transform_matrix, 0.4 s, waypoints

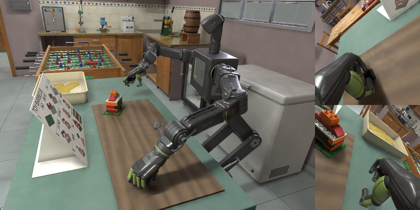R 487 -123 86, 0 -1 -100, 98 -19 1, 28, tips 16 17 107, 16 77 107, 6 44 74, -10 40 66, -21 39 60. L 525 648 12, 1 -1 -100, -97 -25 -1, 9, tips 18 -30 106, 18 -64 106, 6 -44 73, -10 -40 65, -21 -39 58. Base. Camera 606 1221 581, -19 -89 -42, -98 19 4
right matrix: 0.190 0.982 0.004 0.487 0.982 -0.190 -0.010 -0.123 -0.009 0.006 -1.000 0.086; gripper: 0.028; thumb: 0.016 0.017 0.107; index: 0.016 0.077 0.107; middle: 0.006 0.044 0.074; ring: -0.010 0.040 0.066; little: -0.021 0.039 0.060
left matrix: 0.247 -0.969 0.010 0.525 -0.969 -0.247 -0.012 0.648 0.014 -0.007 -1.000 0.012; gripper: 0.009; thumb: 0.018 -0.030 0.106; index: 0.018 -0.064 0.106; middle: 0.006 -0.044 0.073; ring: -0.010 -0.040 0.065; little: -0.021 -0.039 0.058
base: 0.000 0.000 0.000

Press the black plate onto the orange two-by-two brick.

right matrix: 0.190 0.982 0.005 0.487 0.982 -0.190 -0.009 -0.123 -0.008 0.006 -1.000 0.086; index: 0.016 0.078 0.107; ring: -0.010 0.040 0.065
left matrix: 0.248 -0.969 0.011 0.524 -0.969 -0.248 -0.012 0.648 0.014 -0.007 -1.000 0.011; gripper: 0.010; thumb: 0.018 -0.031 0.106; index: 0.018 -0.063 0.107; middle: 0.006 -0.043 0.075; ring: -0.010 -0.040 0.066; little: -0.021 -0.039 0.059
